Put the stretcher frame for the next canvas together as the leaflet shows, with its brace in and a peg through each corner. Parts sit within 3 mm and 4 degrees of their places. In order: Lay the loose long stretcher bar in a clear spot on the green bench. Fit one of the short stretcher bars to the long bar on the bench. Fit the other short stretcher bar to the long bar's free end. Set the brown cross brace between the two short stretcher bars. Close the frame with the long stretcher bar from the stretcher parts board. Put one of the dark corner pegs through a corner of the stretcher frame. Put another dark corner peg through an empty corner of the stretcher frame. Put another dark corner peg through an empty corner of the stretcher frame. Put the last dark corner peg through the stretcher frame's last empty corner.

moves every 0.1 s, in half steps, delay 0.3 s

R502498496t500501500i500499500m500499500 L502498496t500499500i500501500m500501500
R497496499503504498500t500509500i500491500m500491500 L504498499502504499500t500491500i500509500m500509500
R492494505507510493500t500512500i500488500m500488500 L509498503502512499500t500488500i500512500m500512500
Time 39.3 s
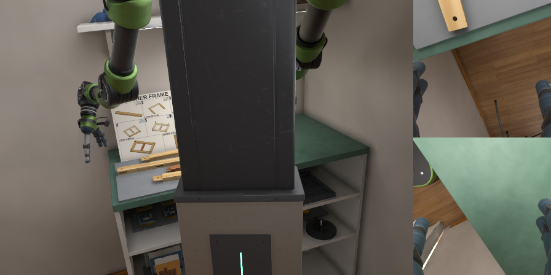C522 R570637582500600500512500599126t500425646i512574647m488574647e570551518 L377637561500600500488500401126t500575645i512426647m488426647e426563508

R477490515515522483500t500511500i500489500m500489500 L519498514505524497500t500489500i500511500m500511500
R463482527526534474500t500510499i500490499m500490499 L528500525507538496500t500489500i500511500m500511500
R444470527533550467500t500511500i500489500m500489500 L543500537510554493500t500489500i500511500m500511500
R424454523542566465500t500511500i500489500m500489500 L557498547510572493500t500489500i500511500m500511500
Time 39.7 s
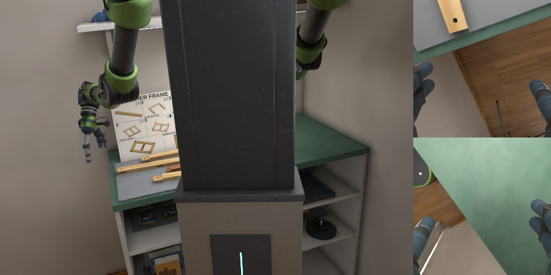C522 R569637582502600502515498599111t500435646i512563647m488563647e570552517 L377637562501600500485501401112t500565646i512436647m488436647e426563508

R409442507544578469500t500512500i500488500m500488500 L569494551512584492500t500489500i500511500m500511500
R401432488546586475500t500511500i500489500m500489500 L577488555510594493500t500489500i500511500m500511500
R394426462542590484500t500511500i500489500m500489500 L584484552509600492500t500489500i500511500m500511500
R390422438540594495500t500503500i500498500m500498500 L586480551508602495500t500499500i500501500m500501500
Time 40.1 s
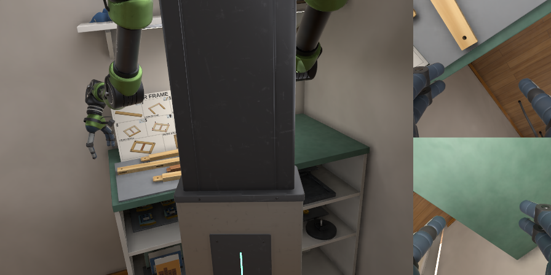C522 R560632588522596516538477590085t500448646i512551647m488551647e564558511 L384638568505600504457506410086t500552646i512449647m488449647e430565507

R389420415535596506500t500511498i500491499m500491499 L590480546507604496500t500492499i500506499m500506499
R391420395530596514500t500502500i500499500m500499500 L591476544506604498500t500496500i500504500m500504500
R393420376524596522500t500511498i500491499m500491499 L593476540504604499500t500493499i500506499m500506499
R394422364517596530500t500499500i500499500m500499500 L593472537504604502500t500484497i500513498m500513498
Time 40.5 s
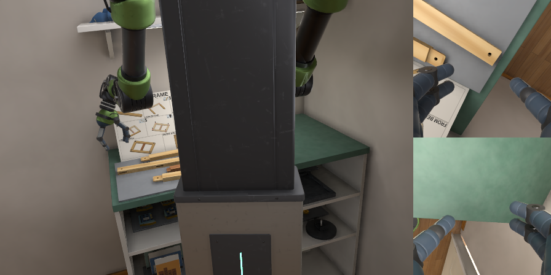C522 R544621583540589522570455555065t500458646i512541647m488541647e556567498 L396636577512599505418512444068t500543646i512458647m488458647e438569505

R397422352512596537500 L593472533505602504500t500501500i500501500m500501500
R400420346505596544500t500496501 L592472528503600505500t500504501
R407422350501590549500i500502500m500502500 L583476525504590507500
R419426362497580550500 L574478519504578507500
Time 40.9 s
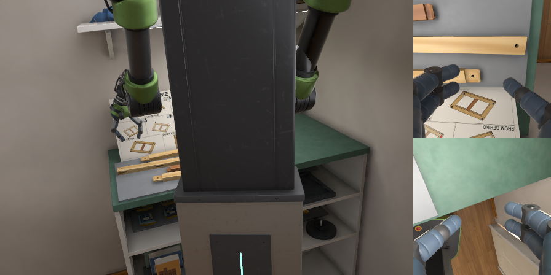C522 R528609565539591514591460507053t500465645i512535646m488535646e554575483 L410632583513599499401513496046t500531644i512468645m488468645e445572502

R436438387494566542500 L556482513504562507500
R453452414493548533500 L543486508503546505500
R471468445495532522500 L528490506502528503500
R485482469
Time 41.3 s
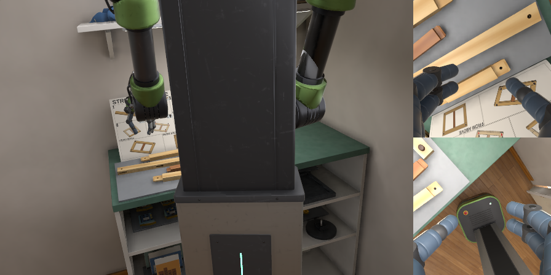C522 R513597542519598501591483463058t500462645i512537646m488537646e556579470 L423628587509600496410509542057t500538646i512464646m488464646e451575498

L507498500501506502500
L503498498
hold
hold
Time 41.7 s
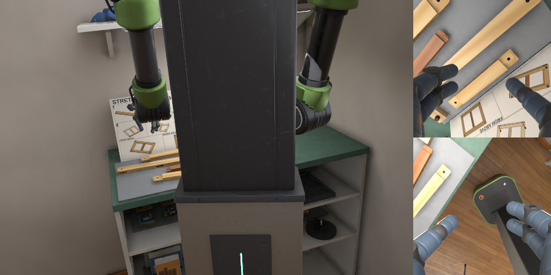C522 R507592534507600497585493448058t500462645i512537646m488537646e558581464 L427627588506600496417507556057t500538646i512464646m488464646e453576496

hold
hold
R502498496 L502498496
R504498495 L504496495
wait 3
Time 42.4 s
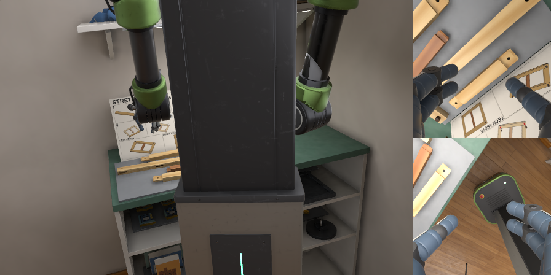C522 R507592533506600497585493447058t500462645i512537646m488537646e558581464 L427627588505600496418507556057t500538646i512464646m488464646e453576495

hold
B501499500
B504495499
B509488498
B516480496
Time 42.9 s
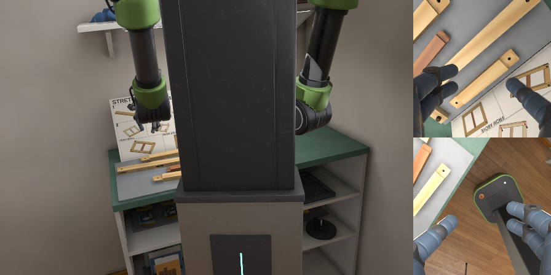C522 R508592533506600497585493447058t500462645i512537646m488537646e558581463 L427627588505600496418507556057t500538646i512464646m488464646e453576495

B522472495
B528465494
L508500502500500500500 B532458493
B536453491
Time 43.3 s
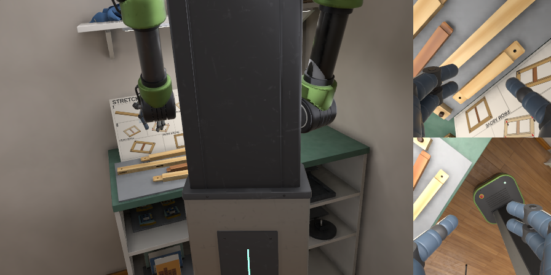C522 R514592536507600497584493447058t500462645i512537646m488537646e563581466 L434627592506600496418507557057t500538646i512464646m488464646e458576498

L501498497 B539449491
B542447490
B543445490
B543444490
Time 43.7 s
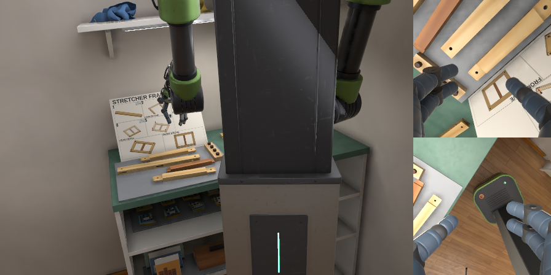C522 R537592549506600497583493445058t500462645i512537646m488537646e582581476 L459627606506600496420507559057t500538646i512464646m488464646e478576510

B543445490
B541448491
B538452491
B534456492
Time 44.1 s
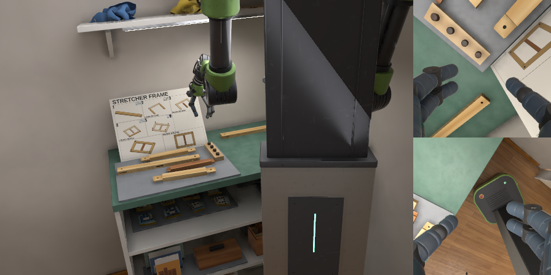C522 R565592563506600496582493443058t500462645i512537646m488537646e608581489 L488627622506600495421507561057t500538646i512464646m488464646e505576526

R496498493500500500500 B530462493
B525468495
B519476495
B512484497
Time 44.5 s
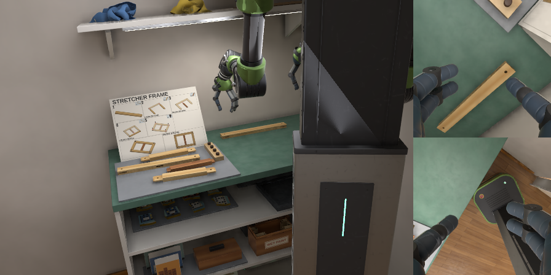C522 R591592575506600496580493440058t500462645i512537646m488537646e632581500 L516627636505600495423507563057t500538646i512464646m488464646e530576539

B506492498
hold
hold
L496500498
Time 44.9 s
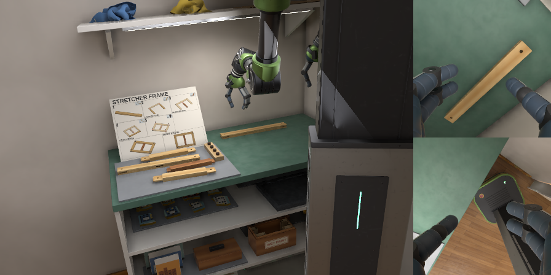C522 R603592580505600496579493440058t500462645i512537646m488537646e645581505 L528627642505600495423507564057t500538646i512464646m488464646e543576546

hold
hold
hold
hold
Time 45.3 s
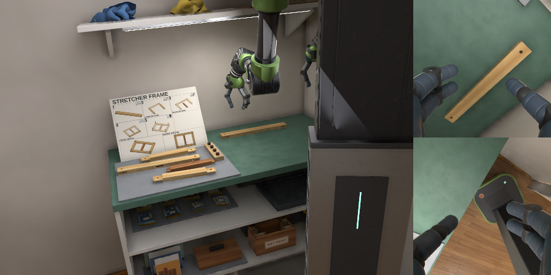C522 R602592579506600496579493440058t500462645i512537646m488537646e646581505 L527627641506600495424507564057t500538646i512464646m488464646e544576547

hold
hold
hold
hold
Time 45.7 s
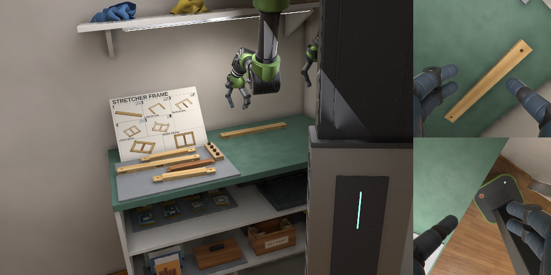C522 R603592580506600496579493439058t500462645i512537646m488537646e646581505 L528627642505600495424507564057t500538646i512464646m488464646e544576547

hold
hold
R502504496 L502504496
R502518496e500518500 L501516497e501518502
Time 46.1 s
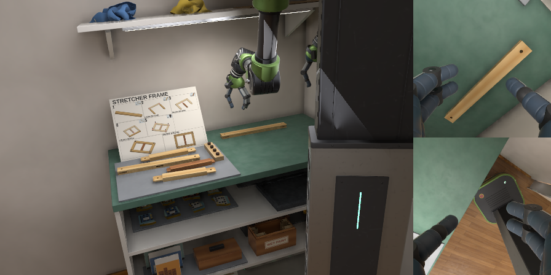C522 R602592579506600496579493440058t500462645i512537646m488537646e646581505 L527627642506600495424507564057t500538646i512464646m488464646e544576547

R502536496e500536500 L501534497e499536503
R501556497e500552500 L501554497e499552503
R501566497e502558499 L501566497e499558503
R502568499e501560497 L502568499e501558502
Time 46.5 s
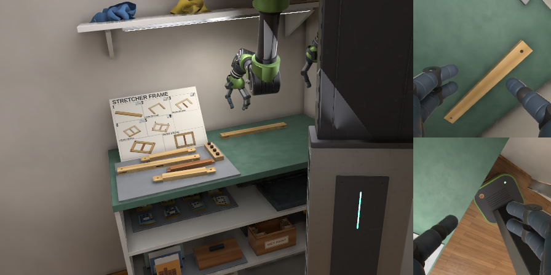C522 R602594579506600496579493439058t500462645i512537646m488537646e646581505 L528628642505600495424507564057t500538646i512464646m488464646e544577547

R501564497e502560499 L502564496e501558502
R502560496e500558500 L502558496e501558502
R502556496e500558500 L502554496e501558502
R502554496e499558503 L501552497e499558503
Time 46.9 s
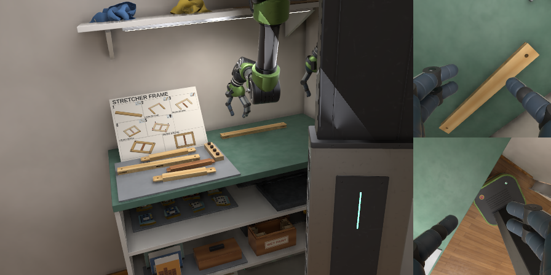C522 R602604580506600496579493440058t500462645i512537646m488537646e646590505 L527639642505600495424507564057t500538646i512464646m488464646e544585547

R501546497e497558507 L502546499e501558504
R502532499e497546509 L502532499e501546504
hold
hold
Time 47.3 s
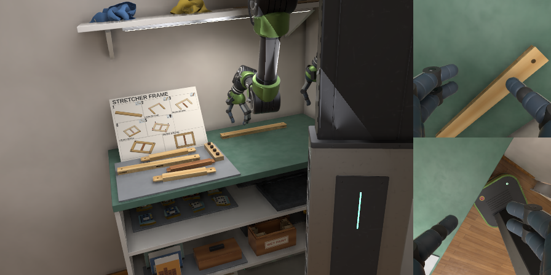C522 R602613579506600496579493440058t500462645i512537646m488537646e646599504 L528647642505600495424507564057t500538646i512464646m488464646e544594547

L501500497
hold
hold
R501500497 L511508517500518500500t500502500i500498500m500498500
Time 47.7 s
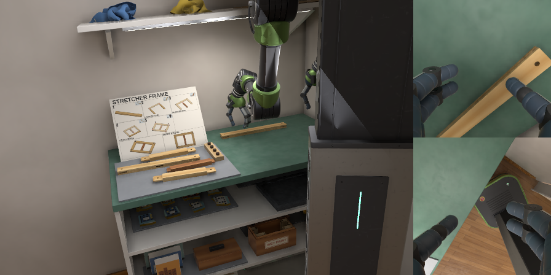C522 R602616580506600496579493440058t500462645i512537646m488537646e646604505 L528650642505600495424507564057t500538646i512464646m488464646e544600547

L521520539500538500500
L536534574500570500500t500501500
L546546596500590500500
L545550595503588501500
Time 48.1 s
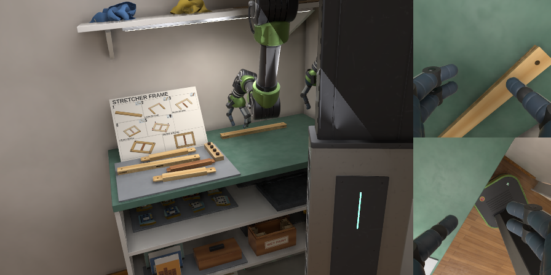C522 R602616579506600496579493439058t500462645i512537646m488537646e646605505 L528651643505600495426507567058t500538646i512463646m488463646e544600547

L536546574503572501500
L524532544504544499500
hold
hold
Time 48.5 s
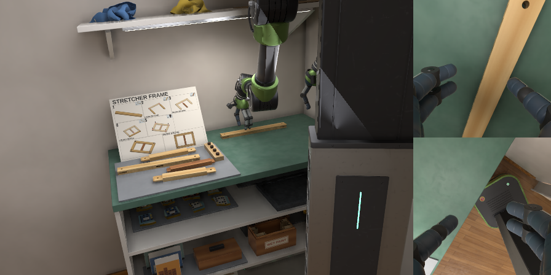C522 R602616580506600496579493439058t500462645i512537646m488537646e646605505 L534658656502600492461508592060t500539646i512462646m488462646e544595557

L503500501502504499500
hold
hold
hold
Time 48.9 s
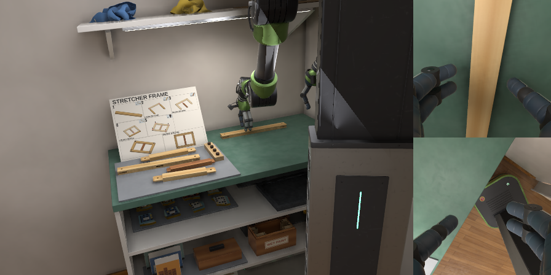C522 R602616579506600496579493439058t500462645i512537646m488537646e646605505 L536661660502600493474507596060t500539646i512462646m488462646e544593561

L501518502
L501536504
L501536504
L501524502
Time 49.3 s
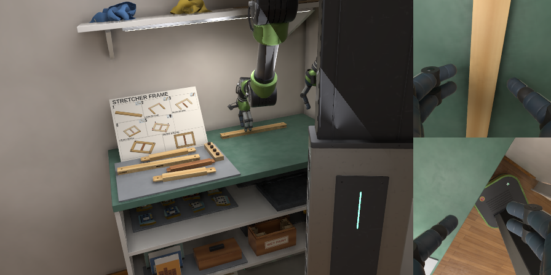C522 R602616580506600496579493440058t500462645i512537646m488537646e646605505 L536662661502600493475507596060t500539646i512462646m488462646e544592562

hold
hold
hold
hold
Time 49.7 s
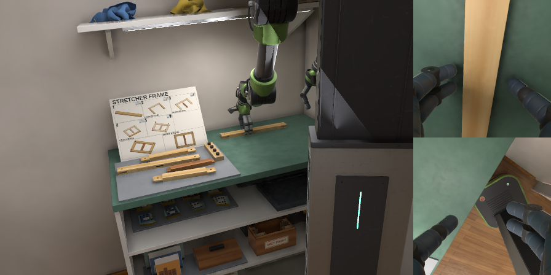C522 R602616580506600496579493439058t500462645i512537646m488537646e646605505 L536667661502600493475507596060t500539646i512462646m488462646e544591564

hold
hold
L502500499
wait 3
Lt500496500i500504500m500504500
L501498497t500488500i500512500m500512500
Lt500488500i500512500m500512500
Lt500488500i500512500m500512500
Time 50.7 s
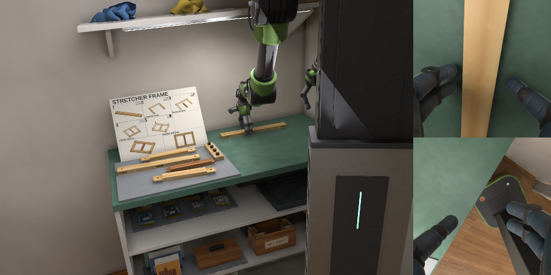C522 R602616579506600496579493440058t500462645i512537646m488537646e646605505 L536667662502600494474507596059t500538646i512462646m488462646e544591564

Lt500496499i500502500m500503500
Lt500490497i500507498m500507498
Lt500482493i500513496m500513496
Lt500478491i500517494m500518494
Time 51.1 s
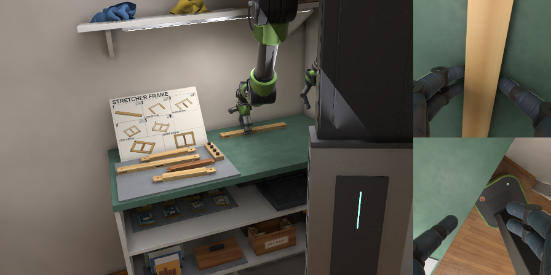C522 R602616580506600496579493439058t500462645i512537646m488537646e646605505 L536667662502600493475507596037t500527646i512473647m488473647e544591564

Lt500479492i500517495
Lt500479492i500518494m500519494
hold
L501494497
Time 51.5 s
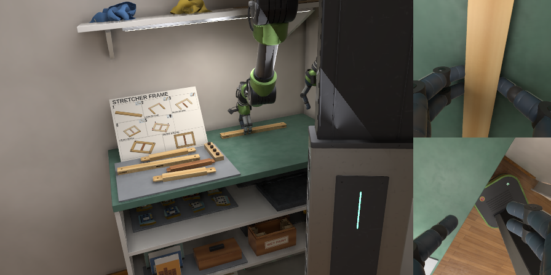C522 R602616579506600496579493439058t500462645i512537646m488537646e646605505 L536667662502600493475507596032t500524644i512475646m488474646e544591564

hold
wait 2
R518504484500498500500t500499500i500501500m500501500 L503468498
R537508469500496500500 L504440495
R571518444500492500500 L510426489500496500500
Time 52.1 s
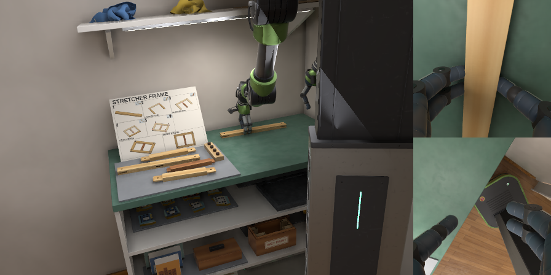C522 R602616579506600496579493439058t500462645i512537646m488537646e646605505 L536667662502600493475507596032t500524644i512475646m488475646e544591564

R598528424500488500500 L519428478500492500500
R619542411500486500500 L541434457500480500500
R623556410500484500500 L563440435500470500500
R604578430500482500500 L587456410500458500500
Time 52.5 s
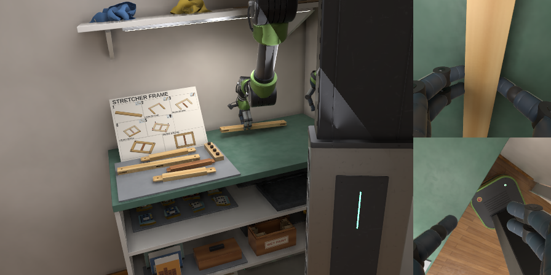C522 R608617575506600496581493441059t500461645i512538646m488538646e648605501 L537659661502600493474507596032t500524644i512475646m488475646e544592562

R577598457500482500500 L602472393498450501500
R537618495500480500500 L612488382498444501500
R505624526499480498500 L616494377497442499500
R490612533500480500500 L617498376499440498500
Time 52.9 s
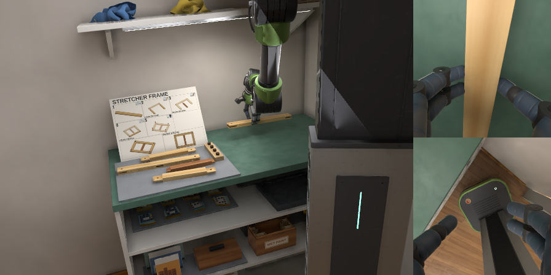C522 R626627563506600497586493449059t500461645i512538646m488538646e656606481 L546651651503600494459507591032t500524644i512475646m488475646e547597554

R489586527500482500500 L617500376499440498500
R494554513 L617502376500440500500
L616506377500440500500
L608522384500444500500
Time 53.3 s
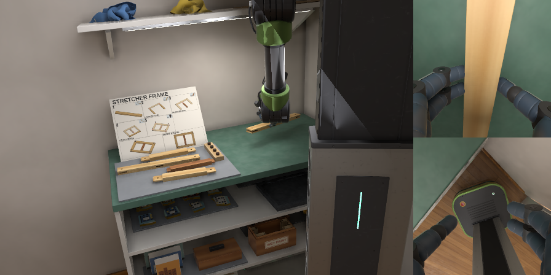C522 R628645566506600497591493458059t500461645i512538646m488538646e656606477 L564650633505600495433507574032t500524644i512475646m488475646e553602540

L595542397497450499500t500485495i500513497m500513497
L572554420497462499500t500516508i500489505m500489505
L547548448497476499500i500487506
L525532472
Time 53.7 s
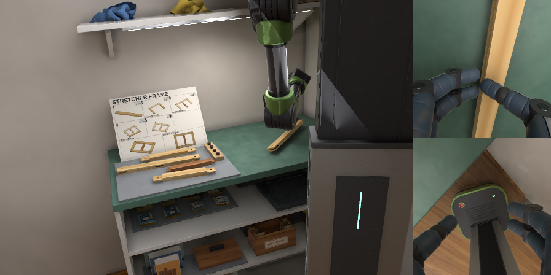C522 R627650567506600497592493462059t500461645i512538646m488538646e656606478 L582652615506600498414507551000t500505637i512490641m488491641e555604531

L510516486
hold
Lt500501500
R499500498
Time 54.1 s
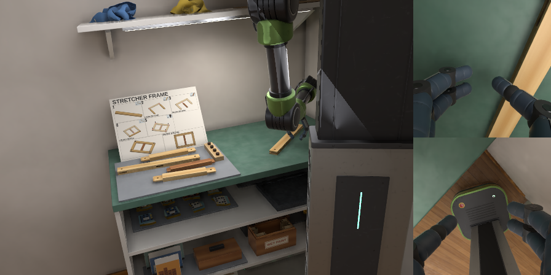C522 R627650567506600497592493462059t500461645i512538646m488538646e656606478 L589658607507600498408507538024t500521646i512480646m488480646e556605528

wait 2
L499496498t500505500i500494500m500494500
L499492498t500514500i500486500m500486500
L499474498t500515500i500484500m500484500
R497498499 L496458498500498500500
